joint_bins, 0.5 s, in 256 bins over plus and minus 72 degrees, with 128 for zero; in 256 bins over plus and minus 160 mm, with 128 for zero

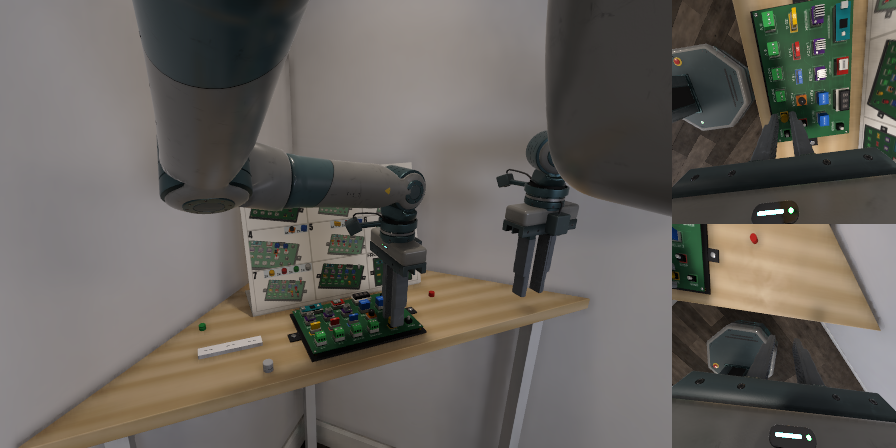R joints 35 53 -61 120 55 -90 59, 444 -287 98, 0 0 -100, 1 -100 0, 33. L joints 58 10 -92 85 -121 80 -11, 529 -41 39, 0 0 -100, 100 0 0, 21. Torso joints 865. Base. Camera -30 287 449, 89 -33 -32, -35 -94 0

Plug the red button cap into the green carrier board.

137 113 127 108 128 125 121 52 136 139 128 148 134 134 116 59 128 128 128 128
